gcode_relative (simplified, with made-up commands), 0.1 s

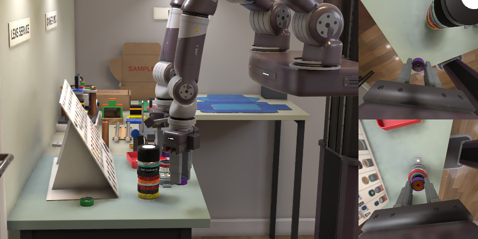R 415 -3 96, -1 0 -100, -100 -10 1, 32. L 414 217 86, 1 0 -100, -67 -74 -1, 33. Base. Camera 672 1644 542, -17 -96 -21, -99 17 2

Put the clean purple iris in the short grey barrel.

T1 G91 G1 X1.4 Y-5.3 Z1.5 A0.0 B0.0 C0.0 S22.8
T2 G91 G1 X-0.4 Y-8.1 Z19.7 A0.0 B0.0 C0.0 S29.1
